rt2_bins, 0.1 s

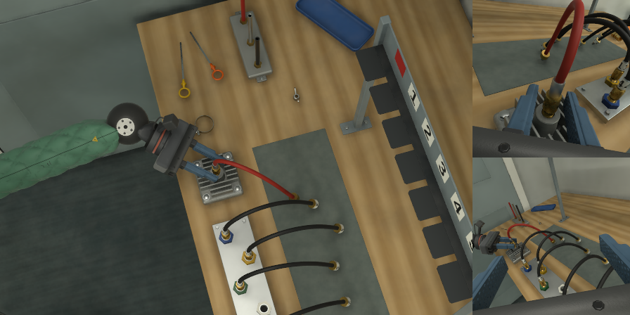R 580 3 1074, 43 87 -22, 89 -45 -3, 110. L 556 425 867, 82 -48 -30, -51 -86 0, 32. Camera 580 -157 2430, 1 36 -93, 99 -12 -3

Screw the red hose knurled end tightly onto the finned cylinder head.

0 128 128 128 128 128 128 0 128 128 127 127 126 155 182
